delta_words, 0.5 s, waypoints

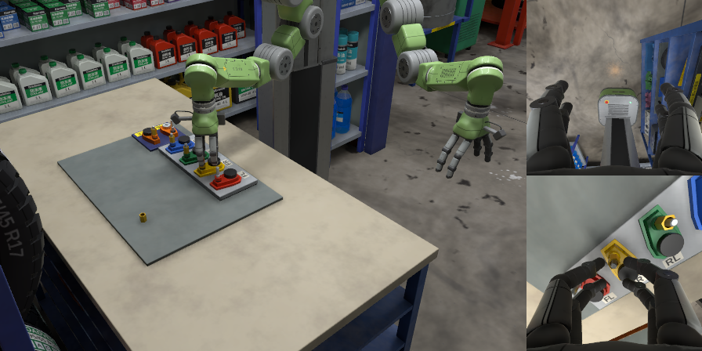R -164 749 1218, 0 100 0, -3 0 100, 25, tips 18 -20 147, 18 21 146, -18 20 147, -18 -20 146. L 533 750 1176, 0 100 0, -86 0 -51, 126, tips 18 74 147, 18 -74 147, -18 -74 147, -18 74 147. Base. Camera 826, -1 55 83, 100 1 0

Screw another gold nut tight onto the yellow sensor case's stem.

R left 4 away 10 ccw 35 close 15t500508500i500492500m500493500r500506500 L right 0 tipaway 0 B500500500
